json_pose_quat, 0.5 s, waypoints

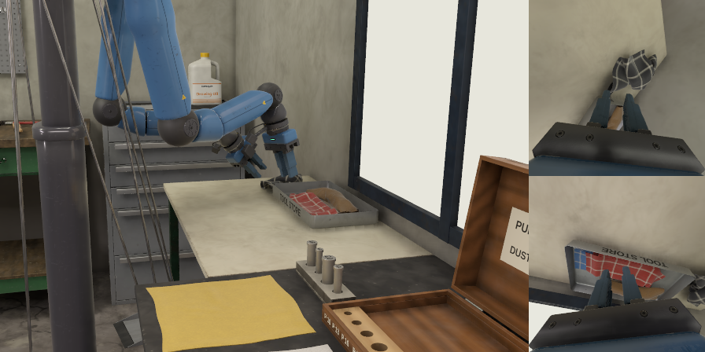R 485 -10 932, 28 0 -96, -40 91 -12, 22. L 472 256 879, 67 19 -72, 61 41 68, 26. Base. Camera -32 -1522 1289, 27 93 -23, 96 -28 1
{"right": {"position": [0.485, -0.010, 0.932], "rotation": [0.136, -0.212, 0.967, -0.032], "gripper": 0.022}, "left": {"position": [0.472, 0.256, 0.879], "rotation": [0.259, 0.473, 0.798, 0.270], "gripper": 0.026}, "base": [0.000, 0.000, 0.000]}

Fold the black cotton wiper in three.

{"left": {"position": [0.489, 0.255, 0.852], "rotation": [0.265, 0.509, 0.727, 0.377]}}
